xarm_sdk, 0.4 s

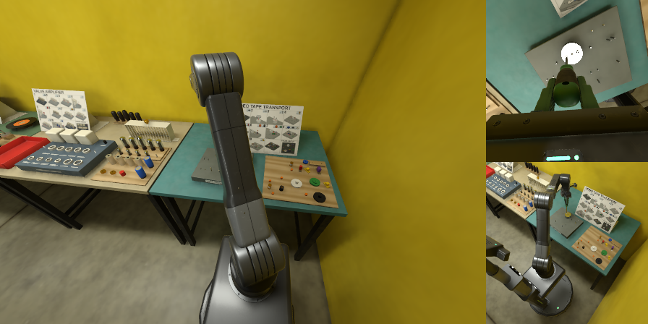R 621 233 1086, 0 0 -100, -40 -92 0, 31. Base. Head 8 43. Camera -86 13 1527, 72 10 -69, 14 -99 0
arm.set_servo_cartesian([620.9, 233.5, 1085.7, 179.8, 0.1, -23.3])
arm.set_gripper_position(243)
base.move(0.0, 0.0, 0.0)
head.move(8.1, 43.5)

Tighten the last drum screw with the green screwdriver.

arm.set_servo_cartesian([621.3, 233.5, 1086.2, 179.8, 0.2, 25.9])
arm.set_gripper_position(168)
base.move(0.1, -0.1, 0.0)
